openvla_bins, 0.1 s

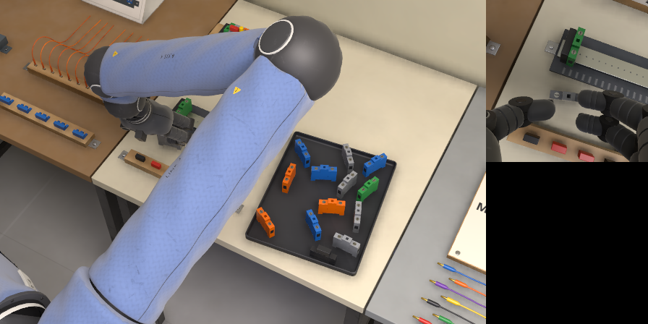R -173 -65 1670, 19 20 96, 97 14 -22, 24, tips 0 -25 159, 15 21 160, -15 21 160. Base. Camera 2181, -2 -60 -80

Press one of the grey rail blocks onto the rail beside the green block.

128 127 129 116 122 122 37 128 128 128 128 128 128 128 127 128 128 128 128
